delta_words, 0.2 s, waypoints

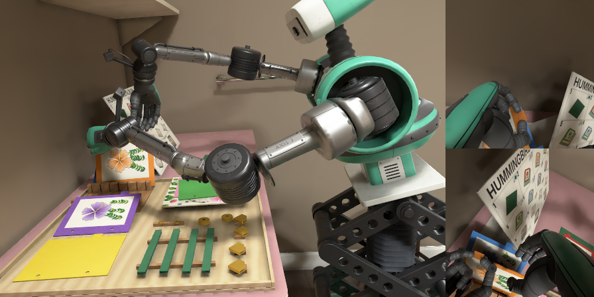R -271 203 1084, -26 92 -28, 4 31 95, 37, tips 15 21 125, 21 73 126, 4 73 125, -13 73 122, -27 75 109. L -350 234 1080, 3 36 93, 100 0 -4, 7, tips 18 -31 108, 18 -61 109, 7 -44 63, -10 -41 57, -22 -42 51. Base. Camera 385, -2 26 97, 100 7 0

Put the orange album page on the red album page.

R left 2 down 2 near 12 ccw 1 open 1t500500500i500500500m500500500r500500500l500500500 L up 4 near 8 tipaway 4 close 7t502476485i505523484m500500500r500498499l500500500 B500500500
